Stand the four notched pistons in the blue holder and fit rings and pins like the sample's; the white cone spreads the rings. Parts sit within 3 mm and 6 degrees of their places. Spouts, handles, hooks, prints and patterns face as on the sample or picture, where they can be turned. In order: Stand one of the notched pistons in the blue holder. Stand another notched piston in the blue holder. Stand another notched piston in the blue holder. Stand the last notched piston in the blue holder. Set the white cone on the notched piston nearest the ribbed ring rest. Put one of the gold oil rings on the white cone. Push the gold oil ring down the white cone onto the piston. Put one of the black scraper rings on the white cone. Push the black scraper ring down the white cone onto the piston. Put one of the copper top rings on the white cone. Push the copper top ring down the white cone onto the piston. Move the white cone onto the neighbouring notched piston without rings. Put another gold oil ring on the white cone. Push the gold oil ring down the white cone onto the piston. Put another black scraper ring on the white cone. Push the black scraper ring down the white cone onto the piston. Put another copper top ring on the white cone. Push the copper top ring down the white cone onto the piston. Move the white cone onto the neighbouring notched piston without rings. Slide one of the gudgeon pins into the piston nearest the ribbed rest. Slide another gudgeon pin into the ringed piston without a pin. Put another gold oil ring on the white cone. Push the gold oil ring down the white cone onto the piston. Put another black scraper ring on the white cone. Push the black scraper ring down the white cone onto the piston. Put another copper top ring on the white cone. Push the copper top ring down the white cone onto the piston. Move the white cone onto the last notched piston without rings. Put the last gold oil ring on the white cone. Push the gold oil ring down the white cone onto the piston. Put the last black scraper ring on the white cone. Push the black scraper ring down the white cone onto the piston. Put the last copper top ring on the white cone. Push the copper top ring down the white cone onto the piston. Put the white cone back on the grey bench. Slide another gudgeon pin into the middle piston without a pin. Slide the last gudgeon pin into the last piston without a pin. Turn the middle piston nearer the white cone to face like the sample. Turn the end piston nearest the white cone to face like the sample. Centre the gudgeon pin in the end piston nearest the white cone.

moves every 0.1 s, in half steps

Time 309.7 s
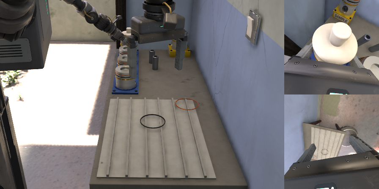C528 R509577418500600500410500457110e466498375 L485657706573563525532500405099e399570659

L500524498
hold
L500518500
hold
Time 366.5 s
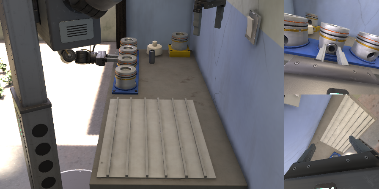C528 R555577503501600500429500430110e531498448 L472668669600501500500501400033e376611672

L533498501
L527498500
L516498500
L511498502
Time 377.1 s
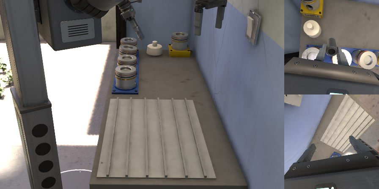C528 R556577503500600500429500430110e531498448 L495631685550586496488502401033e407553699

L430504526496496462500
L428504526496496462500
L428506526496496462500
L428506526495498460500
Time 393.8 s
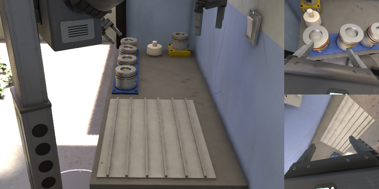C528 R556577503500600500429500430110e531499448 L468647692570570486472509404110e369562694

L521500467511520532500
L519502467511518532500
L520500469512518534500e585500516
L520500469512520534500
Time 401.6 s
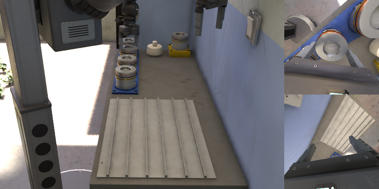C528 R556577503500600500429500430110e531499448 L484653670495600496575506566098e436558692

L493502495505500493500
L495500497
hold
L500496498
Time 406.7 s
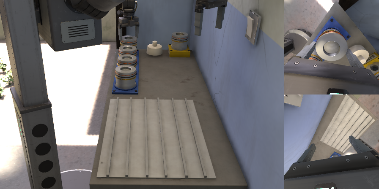C528 R556577503500600500429500430110e531499448 L483651705500600500591500541098e431553694

L500492498500596500500
L500492498500598500500e508478498
Re500502500 L500492498500598500500e509478496
Re502500500 L500492498502600498500e507478496
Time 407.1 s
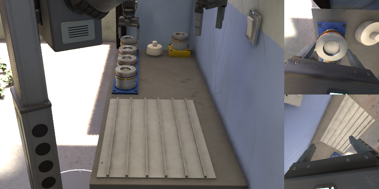C528 R556577503500600500429500430110e530499448 L483651705499600500595501470098e432550694

Re502498500 L500492498500600498500e502490500
L498492498500598500500
L498494500500598500500e498498502
L500494498500600500500
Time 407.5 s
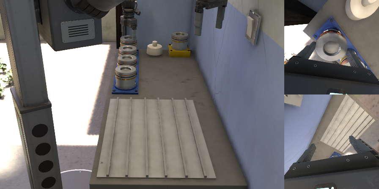C528 R556577503500600500429500430110e531499448 L483651705500600500558500419098e433548693

L498494498500598500500e498498502
L500490498500598500500
L500492498500598500500e498500502
L500492498500600500500e498498502
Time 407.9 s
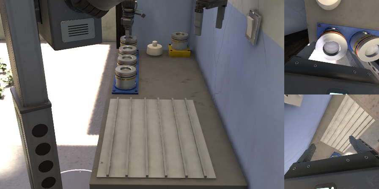C528 R556577503500600500429500430110e531499447 L483651705500600500489500401098e433548693

L498494498500598500500e497498503
L500492500500594498500
L496494499505560495500
L496492499510520490500
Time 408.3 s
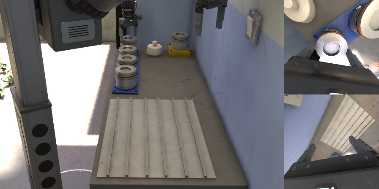C528 R556577503500600500429500430110e531499448 L483651706501600500428500430098e431547694

L493494495510502490500
L495492495507500492500
L497492497503500495500
L499492496502500498500
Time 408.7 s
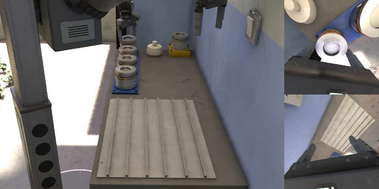C528 R556577503500600500429500430110e531499448 L482651705508599507426510433098e426547696

hold
hold
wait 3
L498492498
hold
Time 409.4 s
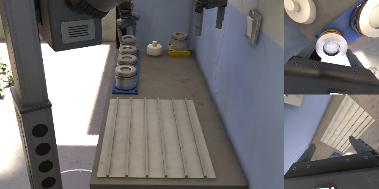C528 R556577503500600500429500430110e531499448 L482651705508599507426510433098e426547696

hold
L500492498
hold
L499494496
L501496494
L498498490
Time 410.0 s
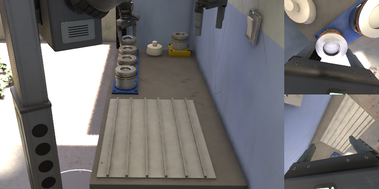C528 R556577503500600500429500430110e531499448 L482651704508599507426510433098e426547696

L496496491e492510502
L495496495e489510505
L495494497498500502500e497508503
L500498498495502505500e510508498
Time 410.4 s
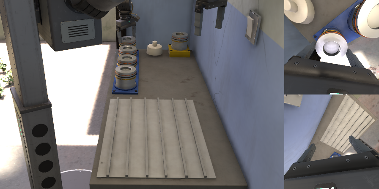C528 R556577503500600500429500430110e531499447 L481652704507600506426510433098e425549696

L505502503492502510500
L507504505492500510500
L505504503493500508500
L504498501497500505500
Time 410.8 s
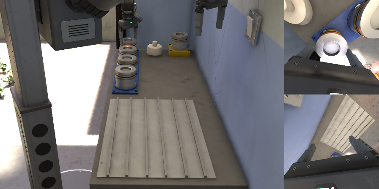C528 R557577503500600500429500430110e531499447 L483654705500600500425500433098e431551694

hold
hold
hold
hold
L498500500500500500512
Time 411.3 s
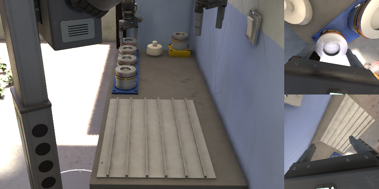C528 R556577503500600500429500430110e531499447 L483654705500600500425500433098e432552694

hold
hold
hold
L500490500
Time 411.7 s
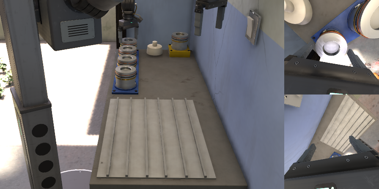C528 R556577503500600500429500430110e531499447 L483654705500600500425500433110e432552694

L500472500500500498500
L494454499498496492500
L485442497492492483500
L481450496489488476460
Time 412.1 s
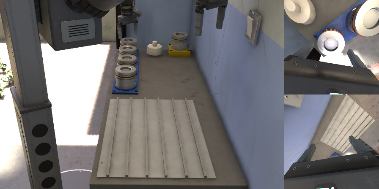C528 R557577503500600500429500430110e531499447 L482646704506600498427503431110e424547696

L479472498485488470460
L479490498485486468460
L481500498485486468460
L481504498485486468460
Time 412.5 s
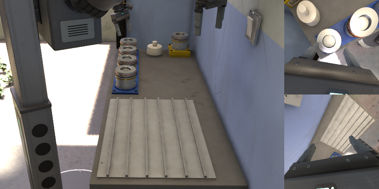C528 R556577503500600500429500430110e531499447 L478642704529595490436511424074e403549699

L481506496485486468460
L481508498485486468460
L482512500485486467460
L482512500485486467463
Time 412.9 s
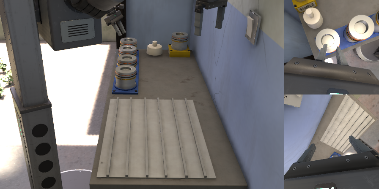C528 R556577503500600500429500430110e531499447 L474644703551585484448516416022e386554698

L480512500485486468500
L482510500485486468500
L481510498485486468500
L480510500485486468500
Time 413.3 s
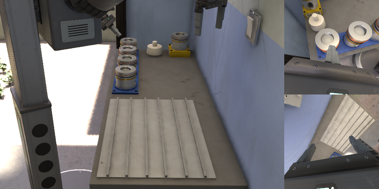C528 R556577503500600500429500430110e531499447 L470646703568571483459517410000e375558696

L480510502485486468500
L480510502486486466500
L480510502486486466500
L480510502487486468500
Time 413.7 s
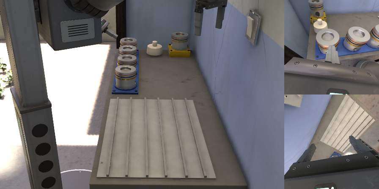C528 R556577503500600500429500430110e531499447 L465648704586548485474515405000e371564694

L480510502485486468500
L480512502485486467500
L482516502486486466500
L486524503487486468500
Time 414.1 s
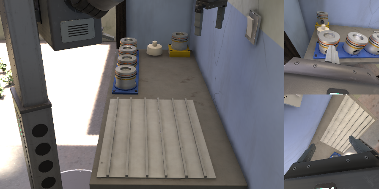C528 R556577503500600500429500430110e531499447 L461651704595529489485510402000e373576692

L491532504485486467500
L498542502485486468500
L512558499488488474500e530646422
L518560500492490481500e531632416
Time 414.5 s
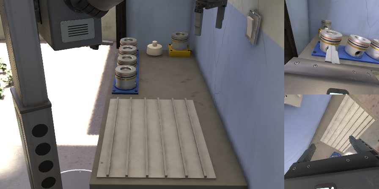C528 R556577503500600500429500430110e531499447 L460660705600504496496502400000e379602680

L516550500e528594432
L515530501499496496500e520550459
L509514502e510520481
Le503506493
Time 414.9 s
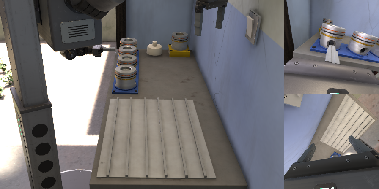C528 R556577503500600500429500430110e531499448 L463668705600500499499500400000e383616670

hold
hold
hold
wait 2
L502500502
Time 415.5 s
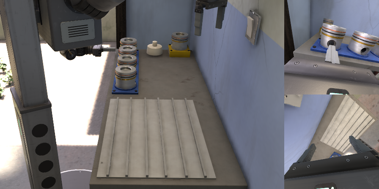C528 R556577503500600500429500430110e531499448 L463668705600500499499500400000e383616670

hold
hold
hold
L516500499
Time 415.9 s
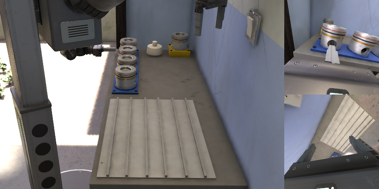C528 R556577503500600500429500430110e531499448 L463668705600500499499500400000e384616670

L530500498
L534500497
L530502498
L524500499
